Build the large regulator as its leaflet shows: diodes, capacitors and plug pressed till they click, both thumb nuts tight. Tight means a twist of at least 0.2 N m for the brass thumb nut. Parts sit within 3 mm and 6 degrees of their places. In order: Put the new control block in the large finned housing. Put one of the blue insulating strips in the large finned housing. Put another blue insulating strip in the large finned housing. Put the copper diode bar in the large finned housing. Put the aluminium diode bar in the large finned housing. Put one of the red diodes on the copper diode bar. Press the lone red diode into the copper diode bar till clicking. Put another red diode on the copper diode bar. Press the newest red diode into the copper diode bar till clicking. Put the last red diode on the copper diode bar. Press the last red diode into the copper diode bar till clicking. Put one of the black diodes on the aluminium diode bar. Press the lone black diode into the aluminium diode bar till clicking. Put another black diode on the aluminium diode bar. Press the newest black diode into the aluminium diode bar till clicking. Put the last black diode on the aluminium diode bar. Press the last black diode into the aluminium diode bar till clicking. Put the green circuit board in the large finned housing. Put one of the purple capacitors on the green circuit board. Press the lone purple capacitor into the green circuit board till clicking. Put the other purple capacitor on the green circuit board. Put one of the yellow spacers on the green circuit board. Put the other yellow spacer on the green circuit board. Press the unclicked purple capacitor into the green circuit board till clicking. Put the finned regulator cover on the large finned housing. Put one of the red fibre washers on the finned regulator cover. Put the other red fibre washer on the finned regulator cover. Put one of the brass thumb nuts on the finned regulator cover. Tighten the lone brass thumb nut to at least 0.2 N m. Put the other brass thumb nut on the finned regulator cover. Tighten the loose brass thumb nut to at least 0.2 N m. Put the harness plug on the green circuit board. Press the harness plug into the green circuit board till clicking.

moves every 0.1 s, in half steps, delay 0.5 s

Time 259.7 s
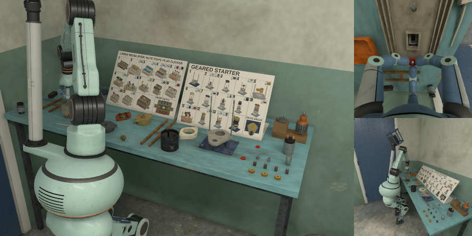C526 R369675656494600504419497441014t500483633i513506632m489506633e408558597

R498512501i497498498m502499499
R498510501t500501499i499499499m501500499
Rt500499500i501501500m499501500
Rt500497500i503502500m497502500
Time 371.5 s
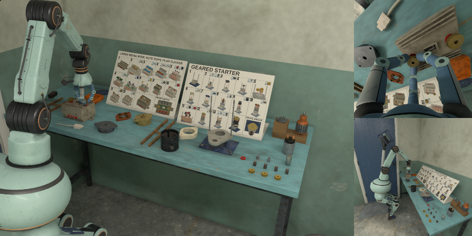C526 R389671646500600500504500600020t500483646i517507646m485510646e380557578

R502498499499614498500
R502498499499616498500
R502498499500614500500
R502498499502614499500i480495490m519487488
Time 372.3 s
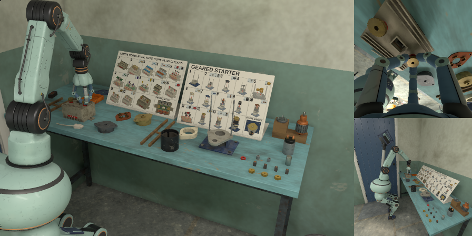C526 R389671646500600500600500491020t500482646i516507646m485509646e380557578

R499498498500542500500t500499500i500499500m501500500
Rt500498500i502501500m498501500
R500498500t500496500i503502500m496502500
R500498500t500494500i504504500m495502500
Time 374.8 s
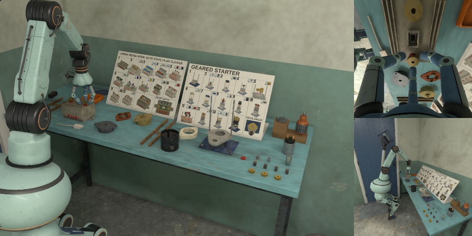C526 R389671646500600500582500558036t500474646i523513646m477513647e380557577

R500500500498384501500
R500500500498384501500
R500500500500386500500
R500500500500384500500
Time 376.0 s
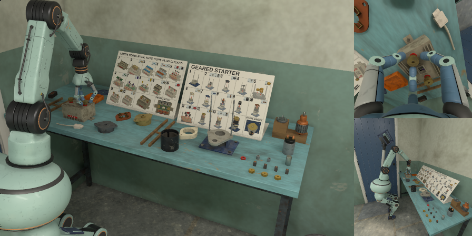C526 R389671646500600500402500483036t500474646i523513646m477513647e380557577

R500500500i496498500m504498500
Rt500504501i496498500m504497500
Rt500499501i499500500m501499500
R500500500500526500500t500505498i492495496m509495496
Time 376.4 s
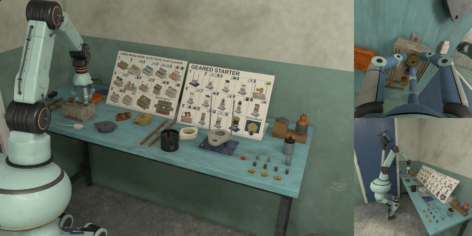C526 R389671646500600500447500415030t500477646i520511647m480511647e380557578

R500502500500572500500t500512494i485491491m516491491
R500502500500606500500t500516492i480489488m520488487
R500500500500616500500
R500498500499616498500i480492489m518487488
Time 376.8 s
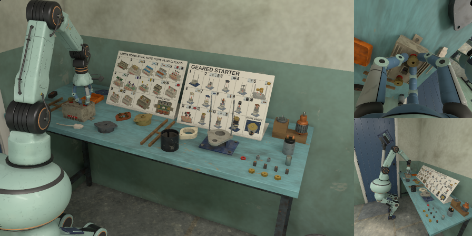C526 R389671646500600500456500410024t500480647i517510647m483510647e380557578

R500498500499616498500t500513493
R501498502500618500500
R501498502500616500500i480493489
R500498500500618500500
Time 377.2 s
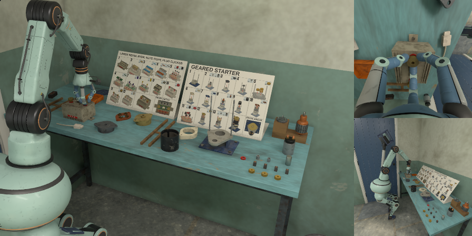C526 R389671646500600500415500448020t500482646i516507646m485510646e381557578

R500498500499616498500
R500498500499616498500
R501498502502616499500
R502498499502618499500
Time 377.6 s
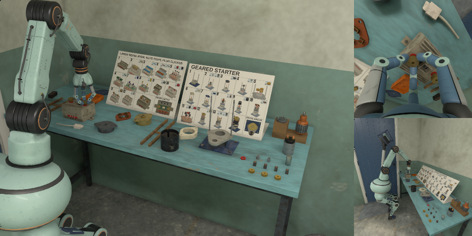C526 R389671646500600500405500532020t500482645i516507646m485510646e380557578

R502498499500618500500i479494489
R500498500500590500500t500507497i489497495m509493495
R500498500500544500500t500499500i500499500m500499500
R502496499t500498500i502501500m498501500
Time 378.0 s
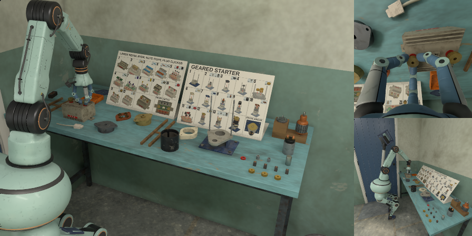C526 R389671646500600500463500593020t500482645i516508646m485509646e380557578

Rt500496500i504502500m497502500
R500498500500482500500t500496500i503502500m497502500
R500498500500452500500m497502500
R500500500500430500500t500503501i496500501m504497500
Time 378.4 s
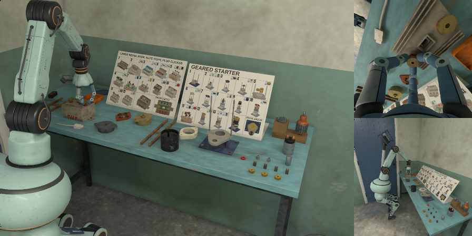C526 R389671646500600500535500594021t500481646i516508646m484509646e380557578

R500502500500424500500t500503501m504497500
R500504500500442500500t500504500
R500502500498472501500t500505500m500500499
Rt500505500i499499500
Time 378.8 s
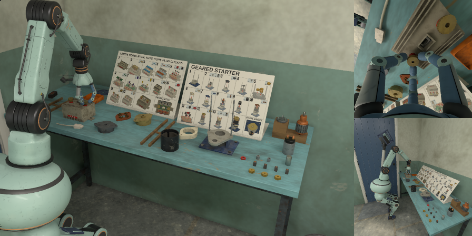C526 R390671646500600500531500595028t500478646i520509646m482511646e380557577

R500502500500500500500t500502499i495497498m504498498
Rt500507496i487492494m513493495
Rt500510494i483489491m517491492
R500500500500520500500t500513493i481488489m519490490
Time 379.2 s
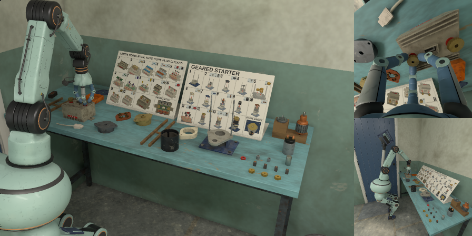C526 R390671646500600500480500598024t500480647i517510647m483509647e380557578

R499500498500558500500t500514493i481488488m519489489
R499500498500584500500t500515493i480488488
R499500498499592498500t500516492i479487486m520487488
R500500500499592498500t500518491i476486485m522486486
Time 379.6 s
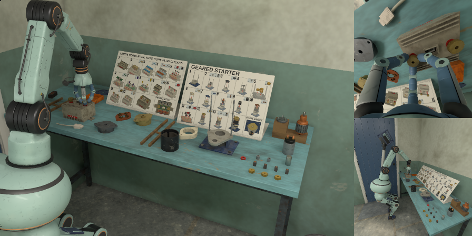C526 R390671646500600500479500598022t500481646i516510647m484509646e381557578

R500500500500592500500t500520489i474485482m524484483
R499500498500594500500
R499500498500594500500
R498500501500572500500
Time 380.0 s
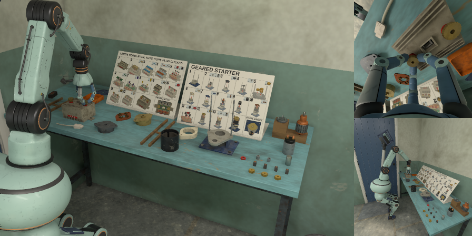C526 R390671646500600500524500597020t500482646i515509647m485509646e381557578

R498498501502534499500
Rm522482484
R498500501500502500500
hold
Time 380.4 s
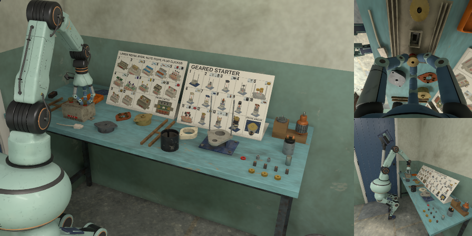C526 R390671646500600500581500558019t500482646i515509646m486510646e381557578

hold
R498498501500522500500i473487482m521481484
R498498501500548500500
R498500501500558500500
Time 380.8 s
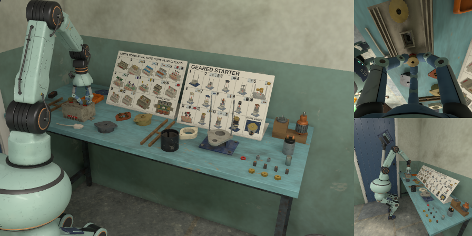C526 R390671646500600500593500538019t500482646i516508646m487510646e381557578

R499500503500554500500i472488482m521480484
R499498503500534500500
hold
Ri470490482m520479484
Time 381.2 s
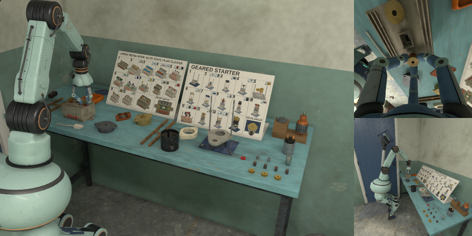C526 R390671646500600500595500531019t500482646i516508646m487510646e381557578

R499500503500502500500
hold
Ri470490481m522486485
R499498503502504499500
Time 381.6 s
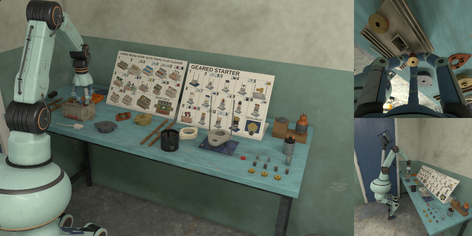C526 R390671646500600500600500496019t500482646i517507647m486510646e381557578

R499498503502524499500
R502500503500546500500
R502500503500558500500m523487485
R502498503500556500500
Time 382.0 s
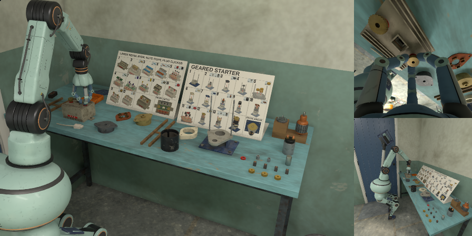C526 R389671646500600500600500495019t500482645i517508647m484504645e381557578

R502498503500536500500i469491481
Ri467493481m521485485
hold
hold
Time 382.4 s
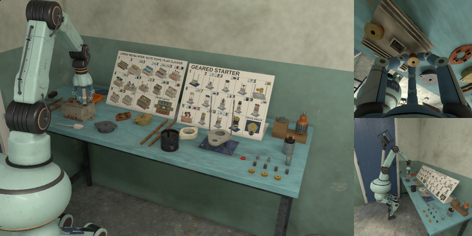C526 R389672646500600500596500473019t500483645i517507647m485506645e380557578

R504500502500526500500t501519490i466494481m521483485
R504500502502550499500
R503500501500558500500t501519490i466496480m521481484
R502500499500556500500t501518490i468498481
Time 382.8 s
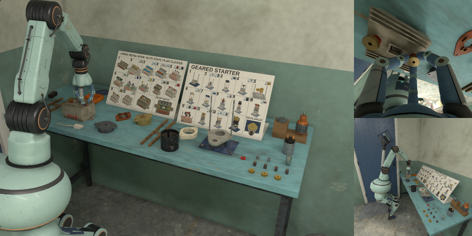C526 R389671646500600500589500454019t500483645i518506647m486508646e380557578

R502500499500534500500t501518490i467501481m521477483
Rt501518491i467503482m519475483
Rt501517491i466504482m518473483
hold
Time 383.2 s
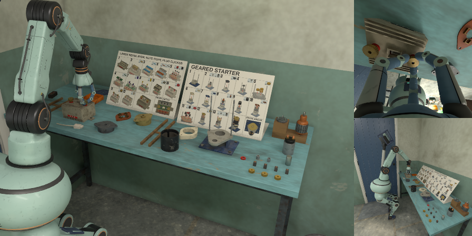C526 R389671646500600500575500434019t500483645i516503646m485511646e380557578

R501500497499504498500t501517491i466505482m518471482
R501500497499518498500
R501500497500532500500
R501500497502538499500t501517491m517470482
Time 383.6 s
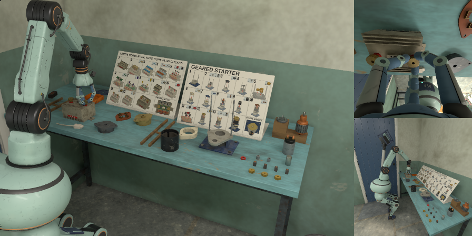C526 R389671647500600500561500421019t500484645i517502645m487514646e381557578

R501500497502536499500t501517490m517469481
R501498497500522500500t501517491m517468481
Rt501517491i467505483
R501500497500504500500t501518491
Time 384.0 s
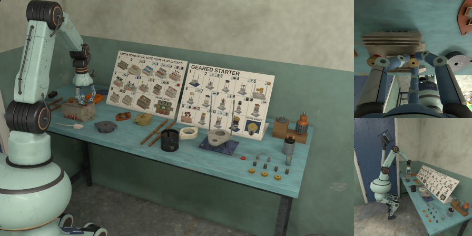C526 R389671647500600499554500416019t500484645i517502646m487513646e381557578

Rt501518491i467506483
R499500498500504500500t501518490
R499500498500516500500t501518490
R499500498500526500500t502518490
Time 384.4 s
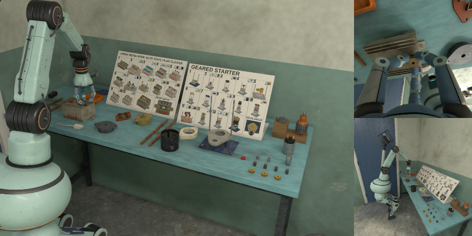C526 R390671646500600500537500407019t500483645i517502645m486513646e381557578

R499500498499520498500t502518490
Rt501514493i473503488m516476486
R499500498500492500500t500505498i492499497m506493497
R501500497500482500500t500499500i501501500m499500500
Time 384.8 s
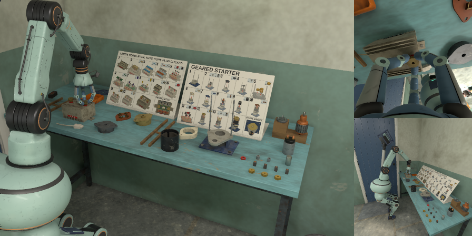C526 R390671646500600500535500406019t500483645i517502645m486513646e381557578

R501500497502486499500t500497500i502502500m497501500
Rt500495500i503504500m495502500
R500500500500500500500t500491500i507509500m490502500
Rt500491500i506512500m492500500
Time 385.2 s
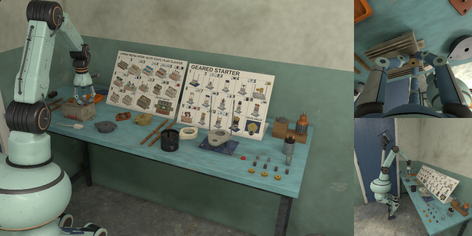C526 R389671646500600500527500404019t500483645i517501646m487513646e381557578

Rt500496501i503509501
Rm498498500
Ri499501501
Ri499500500
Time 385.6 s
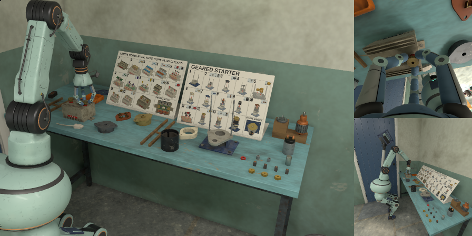C526 R389671646500600500535500406025t500480646i520502646m485515646e380557578

hold
hold
R497470492
R494442487500496500500t500501500i498500500m501499500
R493448481498474497500i499500500
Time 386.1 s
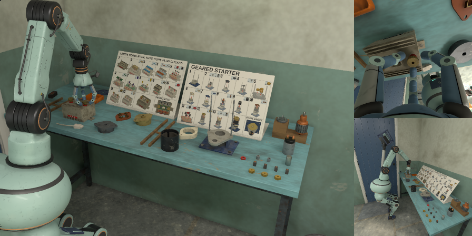C526 R389671646500600500534500406039t500473647i524513647m477514646e380557578

R491472479496450493500
R492488484495434492500
R492496488495428492500
R494500487492426491500m500501500
R494502487492426491500
